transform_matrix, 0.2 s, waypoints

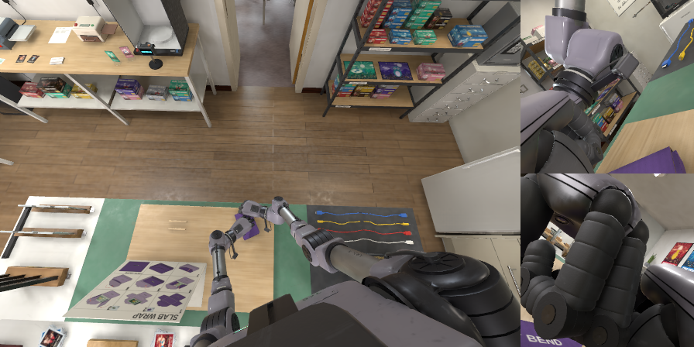R 365 38 54, 34 49 -80, 46 66 60, 4, tips 15 22 108, 22 42 64, 5 40 64, -11 38 59, -27 36 54. L 275 6 51, 14 -39 -91, -30 86 -42, 9, tips 15 -18 108, 22 -41 64, 5 -44 74, -11 -40 66, -27 -38 60. Base. Camera 210 -19 1026, 31 -12 -94, -36 -93 0
right matrix: -0.819 0.460 0.344 0.365 0.574 0.657 0.489 0.038 -0.001 0.598 -0.802 0.054; gripper: 0.004; thumb: 0.015 0.022 0.108; index: 0.022 0.042 0.064; middle: 0.005 0.040 0.064; ring: -0.011 0.038 0.059; little: -0.027 0.036 0.054
left matrix: -0.943 -0.302 0.143 0.275 -0.334 0.856 -0.394 0.006 -0.003 -0.419 -0.908 0.051; gripper: 0.009; thumb: 0.015 -0.018 0.108; index: 0.022 -0.041 0.064; middle: 0.005 -0.044 0.074; ring: -0.011 -0.040 0.066; little: -0.027 -0.038 0.060
base: 0.000 0.000 0.000

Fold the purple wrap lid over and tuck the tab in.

right matrix: -0.818 0.460 0.345 0.362 0.575 0.653 0.493 0.037 0.001 0.601 -0.799 0.053; gripper: 0.008; thumb: 0.015 0.018 0.108; middle: 0.005 0.040 0.063; ring: -0.011 0.037 0.059; little: -0.027 0.036 0.055
left matrix: -0.943 -0.302 0.143 0.274 -0.334 0.856 -0.395 0.006 -0.003 -0.420 -0.907 0.051; gripper: 0.010; thumb: 0.016 -0.018 0.108; index: 0.021 -0.041 0.064; middle: 0.005 -0.044 0.075; ring: -0.011 -0.040 0.067
